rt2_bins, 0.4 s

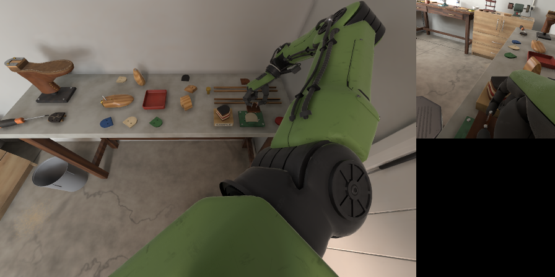R 338 -497 86, -33 28 -90, 57 82 4, 12, tips 17 28 107, 17 65 108, 6 45 63, -10 43 56. Base. Camera 103 -44 586, 40 -33 -86, -63 -78 0

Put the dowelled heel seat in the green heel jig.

0 120 130 102 120 122 128 255 128 128 128 128 128 128 128 128 128 128 128 128 128 128 128
